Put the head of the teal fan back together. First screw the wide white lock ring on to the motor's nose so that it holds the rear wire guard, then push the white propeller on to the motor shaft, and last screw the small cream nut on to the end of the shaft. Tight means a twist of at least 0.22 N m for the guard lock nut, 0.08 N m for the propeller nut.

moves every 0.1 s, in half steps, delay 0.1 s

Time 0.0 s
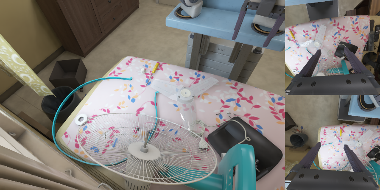C553 R481581443500600500585500448080e549511468 L576593365500600500586500448080e624511418

hold
R500504500 L500504500
R500514500e500516500 L500516500e500516500
R500532500e500532500 L500532500e500532500
R500548500e500546500 L500548500e500546500
R500560500e500550500 L500560500e499550499
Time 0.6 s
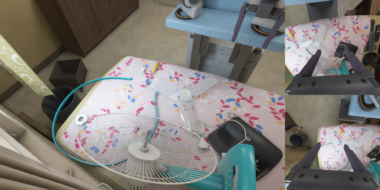C553 R481584443500600500585500448080e549515468 L576597365500600500586500448080e623515418

R500560500e500552500 L500560500e499552499
R500558500e500552500 L500558500e499552499
R500552500e500552500 L500552500e500552500
R500552500e500552500 L500552500e500552500
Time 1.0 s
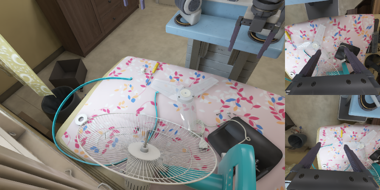C553 R481595443500600500585500448080e549524468 L576607365500600500586500448080e623524417

R500550500e500552500 L500550500e501552501
R500550500e500552500 L500550500e500552500
R500550500e500552500 L500548500e501552501
R500548500e500552500 L500548500e501552501
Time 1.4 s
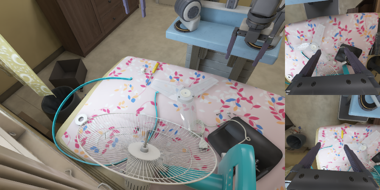C553 R481604443500600500585500448080e549533468 L576616365500600500586500448080e623533417

R500540500e501552501 L500540500e503552503
R500526500e501538501 L500526500e503538503
hold
R500502500
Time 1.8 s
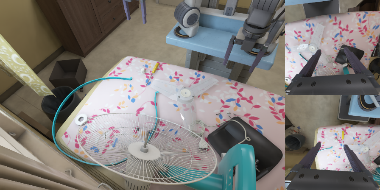C553 R481610443500600500585500448080e549540468 L576622365500600500586500448080e624540418

hold
hold
R480510472497502503500 L482510486495500507500
R458522444494506508500 L463520471491502516500
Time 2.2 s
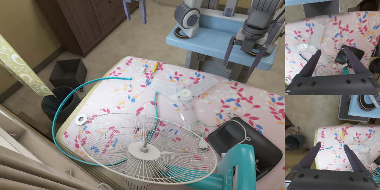C553 R480610442500600500585500448080e549540468 L576623365499600500586500448080e623540418

R433534410489510512500 L443528451484502525500
R418540390485512516500 L434530438478502530496
R408544379483514517500 L426530426472502535500
R405544373482514519500 L425528416468500536500
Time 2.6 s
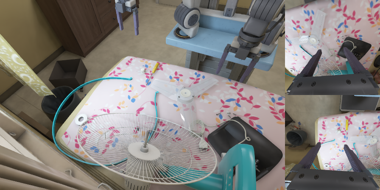C553 R467617425491599493582503442080e537541462 L565628355483598489584508446076e621540414

R404544371481514517500 L429522405464496538500
R403544370479514519500 L437514396460492536496
R403544370479514519500 L448506388456490534500
R403544370479514519500 L463498383451486533500
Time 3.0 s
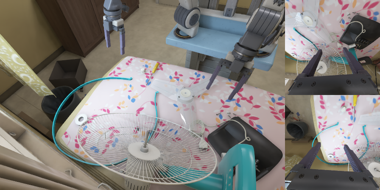C553 R450624403480597484576504435080e522545452 L553631338464587467583515447072e617541409

R404544371478514517500 L484492383449484527500
R404544371478514517500 L498486387448480522496
R404544371478514517500 L515480393448478517500
R403546373478512517500 L530478401450476513500
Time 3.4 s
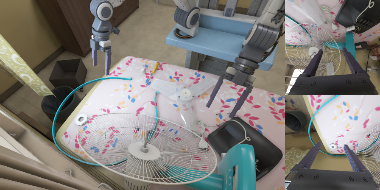C553 R433632380470592475570503428080e509553439 L551629319457567440587512451068e613542404

R406554380479512516500 L543474413453476507500
R410566390482510513500 L550474426457476503500
R422582406487508509500 L547476442463478501500
R432592424490504506500 L544480456470482500497
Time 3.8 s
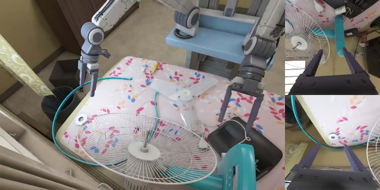C553 R418643361461586468565501424080e497568427 L559625305465548419592504462068e611543399

R448586447 L530486473480488499497
R462570467
R478542485
hold
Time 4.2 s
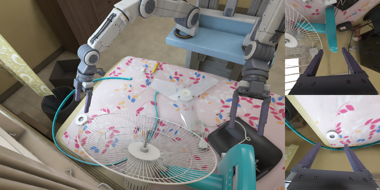C553 R411656354460585466564500424080e490581421 L562623301469541414594500467065e610544398

R496504498
hold
hold
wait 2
L491510478500500500497
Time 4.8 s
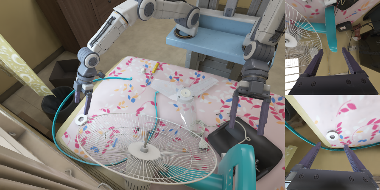C553 R410656354460585466564500424080e490581420 L562623301469541414594500467065e610544398

L485520457
L481528442
L482526444
L482524447
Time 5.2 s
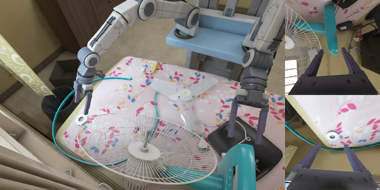C553 R410656354460585466564500424080e490581420 L560627293470541414594500467062e606547390

L483524451500500500496
L483522454
L485520457
L490514471
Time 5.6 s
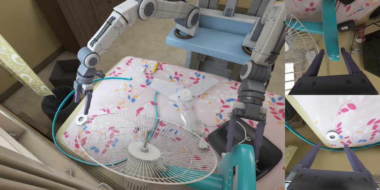C553 R410656354460585466564500424080e490581420 L556631285470541414594500467058e602551382

hold
hold
L499498499500500500460
L500500500500500500460
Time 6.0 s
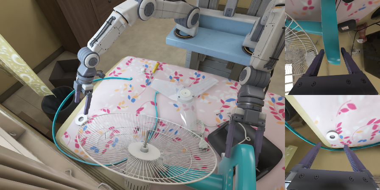C553 R410656354460585466564500424080e490581420 L556632283470541414594500467044e601552381

L500500500500500500460
L501500499500498500490
L501500499499498499490
L501500499499496499490
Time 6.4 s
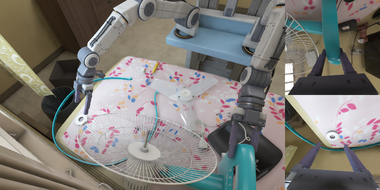C553 R410656354460585466564500424080e490581420 L556632283468541414594501465041e602552381

hold
hold
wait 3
R492522494503500497500
R482546486506500495500
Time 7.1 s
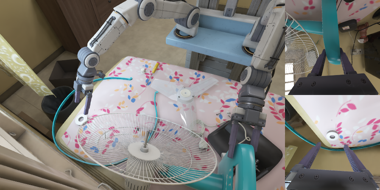C553 R410656354460585466564500424080e490582420 L556632283468541414594501465041e602552381

R474568480506500492500
R472570477506500492500
R476562482
R481550485
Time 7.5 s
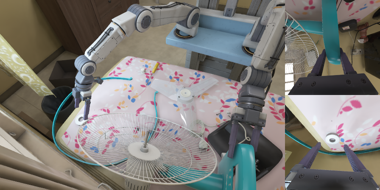C553 R406667350464588469564500424080e484599416 L556632283468541415594501465041e602552381

R484540488
R484534488
R489524491
R495512494500502500495
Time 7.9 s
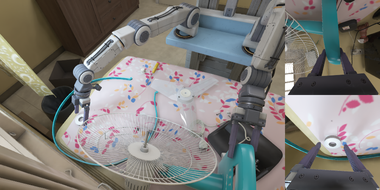C553 R403674348464588470564500424080e482611414 L556632283468541415594501465041e602552381

hold
R499502499500500500495
R500502500
R500500500500500500495
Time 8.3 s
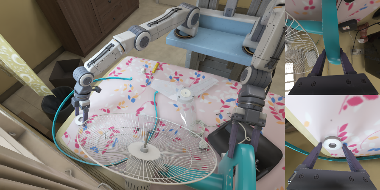C553 R403675348464588470564500423070e482613414 L556632283468541415594501465041e602552381

hold
R500498500500500500495
hold
R500500500500500500495
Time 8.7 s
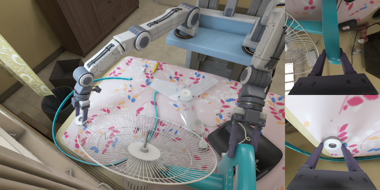C553 R403675348464588470564500423061e482613414 L556632283468541415594501465041e602552381

hold
hold
hold
R505476506
R512454511
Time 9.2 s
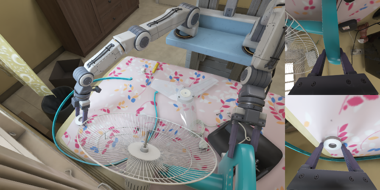C553 R403675348464588470564500423061e482611414 L556632283468541415594501465041e602552381

R526452523
R541470534
R550486541
R560492549
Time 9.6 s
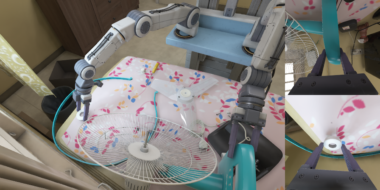C553 R409668352464588470564500423061e486592417 L556632283468541415594501465041e602552381

R576496564
R590500577
R600502585
R594512582
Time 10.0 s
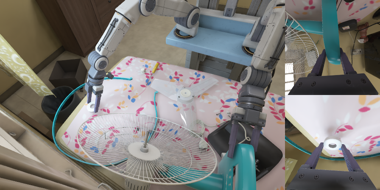C553 R423667364463588469564500423061e494573424 L556632283468541414594501465041e602552381

R576528564
R551540543
R527542521
R511532509
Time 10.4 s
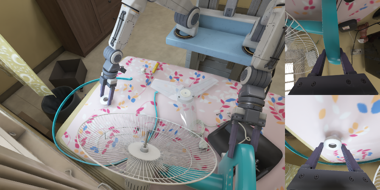C553 R433673373464588470564500423061e498567427 L556632283468541414594501465041e602552381

hold
R501508501500500500519
hold
hold
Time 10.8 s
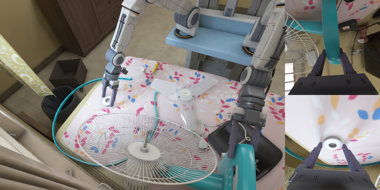C553 R434675373464588470564500423080e497568427 L556632283468541414594501465041e602552381

hold
R500500500506496498500
R500500500516486491500
R501500501528478483500
R503500503531472478500
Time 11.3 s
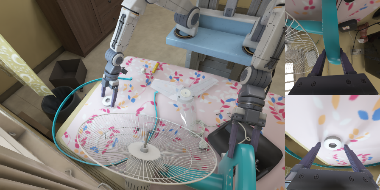C553 R434675373468591473567502426080e496570426 L556632283468541414594501465041e602552381

R504500504534470475500
R504502504533468474500
R505504503533468474500
R505504503529468472500
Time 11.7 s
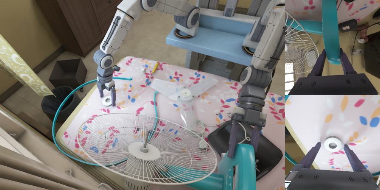C553 R434675374485598488580504440080e492578422 L556632283468541415594501465040e602552381

R504504502526472475500
R503504503515482484500
R501502501
hold
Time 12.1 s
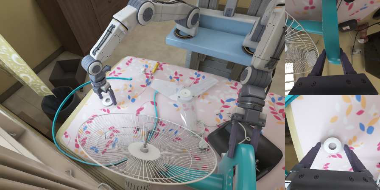C553 R435676374499600500588500453080e488587419 L556632283468541415594501465040e602552381

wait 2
R500502500
R500502500500500500495
hold
R499502499501500499495
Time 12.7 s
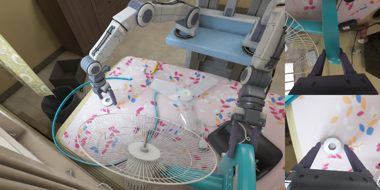C553 R435676374500600500589500454075e488587419 L556632283468541415594501465040e602552381

hold
R500500500500500500495
R500500500
R500500500500500500495
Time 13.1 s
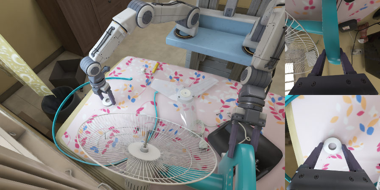C553 R435676374500600500589500454065e488587418 L556632283468541415594501465040e602552381

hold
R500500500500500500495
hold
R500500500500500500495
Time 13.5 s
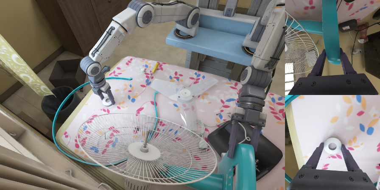C553 R435676374500600500589500454058e488587418 L556632284468541415594501465040e602552381

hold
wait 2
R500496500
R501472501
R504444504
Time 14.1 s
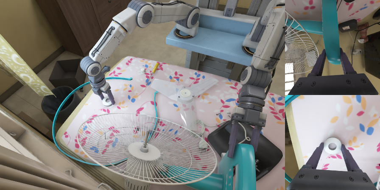C553 R435675374500600500589500454057e488587418 L556632283468541415594501465040e602552381

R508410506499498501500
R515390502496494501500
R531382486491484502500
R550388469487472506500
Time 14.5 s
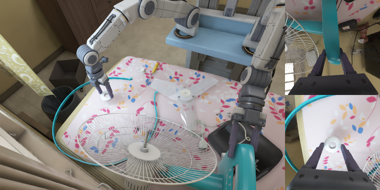C553 R437658374499600498590500457053e492577422 L556632284468541415594501465040e602552381

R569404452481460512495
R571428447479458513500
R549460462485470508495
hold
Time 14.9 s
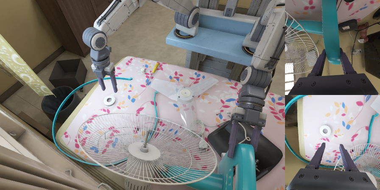C553 R448644366494599486597503478043e503565425 L556632283468541415594501465040e602552381

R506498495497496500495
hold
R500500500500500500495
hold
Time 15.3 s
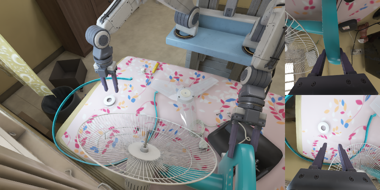C553 R449644366494599485598503479033e503564425 L556632283468541415594501465040e602552381

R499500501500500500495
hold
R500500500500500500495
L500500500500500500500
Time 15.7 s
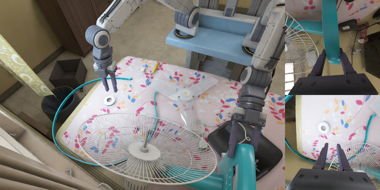C553 R449644366494599485598503479023e503564425 L556632283468541415594501465040e602552381

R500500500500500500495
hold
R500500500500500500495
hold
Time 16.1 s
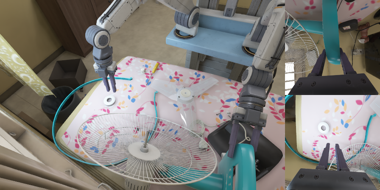C553 R449644366494599485598503479013e503564425 L555632284466540415593502464040e602552381

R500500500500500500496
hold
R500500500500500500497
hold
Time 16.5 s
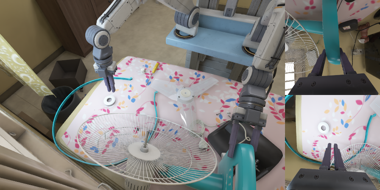C553 R449644366494599485598503479001e503564425 L555632284466540415593502464040e602552381

R497504503501502499540
R485520510504510496540
R470540521509518495540
R456562531515528492540
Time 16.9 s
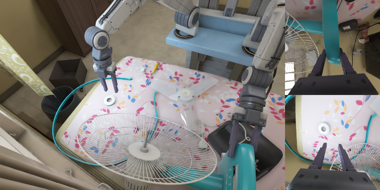C553 R447647367495599488597502475045e501566424 L555632284466540415593502464040e602552381

R450576537516532491535
R450586537516532491500
R459586532515526492500
R472582520510518496500
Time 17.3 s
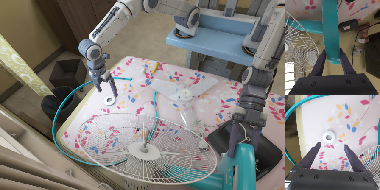C553 R438661373499600498591500458080e492578421 L555632284466540415593502464040e602552381

R484572512
R493560504
R499548501500502500500
R500540500
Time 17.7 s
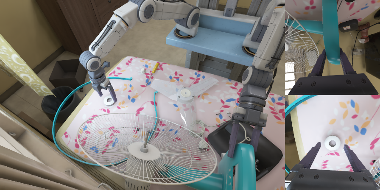C553 R436672375500600500589500454080e489584419 L555632284466540415593502464039e602552381

R500532500
R500522500
hold
hold
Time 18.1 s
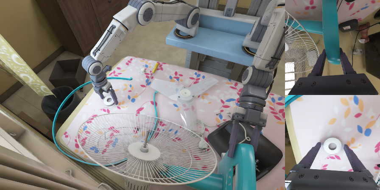C553 R436676375500600500589500454080e488586419 L555632284466540415593502464039e602552381

hold
R500500500500500500494
hold
R500498500500500500494
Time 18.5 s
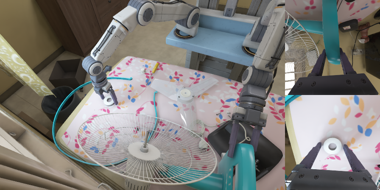C553 R436676375500600500589500454074e488586419 L555632284466540415593502464039e602552381

hold
R500500500500500500494
hold
R500500500500500500494
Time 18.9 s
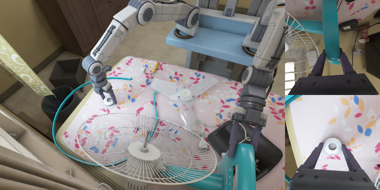C553 R436676375500600500589500454064e488585419 L555632284466540415593502464039e602552381

hold
R500500500500500500494
hold
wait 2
R500500500500500500494
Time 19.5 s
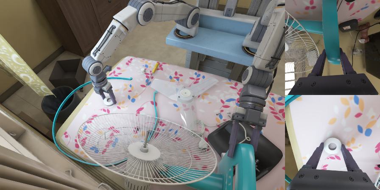C553 R436676375500600500589500454057e488585419 L555632284466540415593502464039e602552381

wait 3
R501472501
R504444504
R507412505500498500500
R513398502499496501500
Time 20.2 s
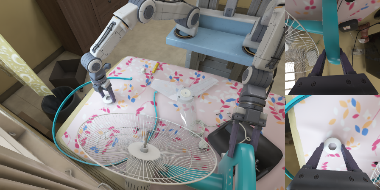C553 R437669375500600500589500454057e490581420 L555632284466540415593502464039e602552381

R526392490494488502500
R541394477488478505500
R561404457482464510500
R576418441478452514500
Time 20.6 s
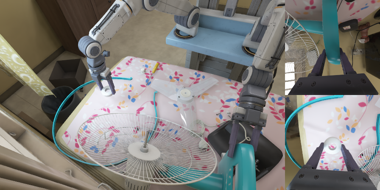C553 R443650372497600494593501464057e498570424 L555632284466540415593502464039e602552381

R588430427473446518500
R592436420470442521500
R594440419469442525500
R595440418470442529500
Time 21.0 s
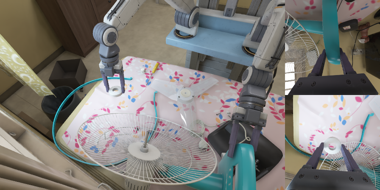C553 R458639358490596475599510496057e511558428 L555632284466540415593502464039e602552381

R595440418471444534500
R597438416474444537500
R595438418474446540500
R597438419475448541500
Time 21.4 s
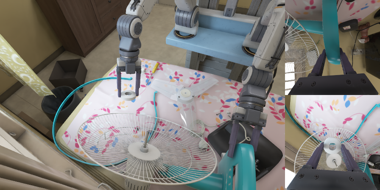C553 R475628344481587455591533526057e524550432 L555632284466540415593502464039e602552381

R597438419478450544500
R595438420479452546500
R585446430483458542500
R571454442485468535500
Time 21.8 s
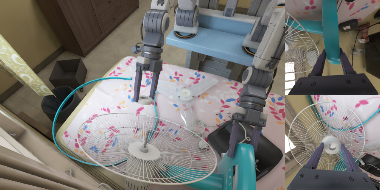C553 R491618330475575439568559544057e532547434 L555632284466540415593502464039e602552381

R545470463490480522500
hold
R506496495
hold
